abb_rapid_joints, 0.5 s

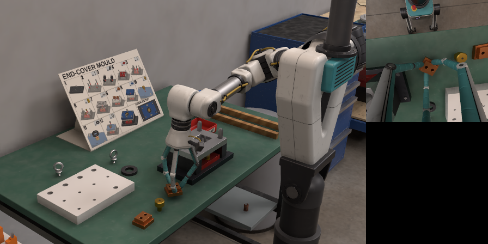R joints 64 31 -95 123 59 -85 40, 415 -2 885, 3 5 -100, 59 80 6, 29, tips 0 -17 197, 21 8 198, -21 9 198. Torso joints 474. Base. Camera -415 1076 1735, 55 -73 -42, -79 -61 3
MoveAbsJ [64.1,30.8,-95.3,122.7,58.8,-84.6,40.2], vmax, fine, tool0;
g_MoveTo 28.6;
Set_thumb [0.0,-16.8,196.9];
Set_index [21.2,8.3,198.2];
Set_middle [-20.7,9.2,198.5];
Set_torso [473.9];
Set_base [0.0,0.0,0.0];

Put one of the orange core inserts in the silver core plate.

MoveAbsJ [73.5,32.8,-86.6,130.5,73.0,-92.6,46.0], vmax, fine, tool0;
g_MoveTo 12.9;
Set_thumb [0.0,-8.8,193.9];
Set_index [2.2,1.3,192.2];
Set_middle [-2.7,1.2,192.5];
Set_torso [474.8];
Set_base [0.1,0.0,0.0];
